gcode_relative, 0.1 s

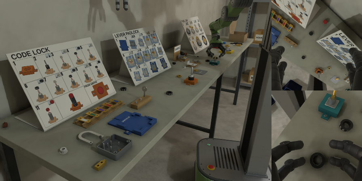R 140 -427 22, -10 60 -79, 99 17 0, 45, tips 18 -31 131, 18 30 131, -18 31 131, -18 -30 131. L 671 279 403, 0 1 -100, 31 -95 0, 126, tips 18 74 147, 18 -74 147, -18 -74 147, -18 74 147. Base. Camera 338 1395 455, 21 -90 -38, -97 -23 0

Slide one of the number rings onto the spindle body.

T1 G91 G1 X-0.5 Y0.0 Z-3.2 A0.0 B0.0 C0.0 S36.6
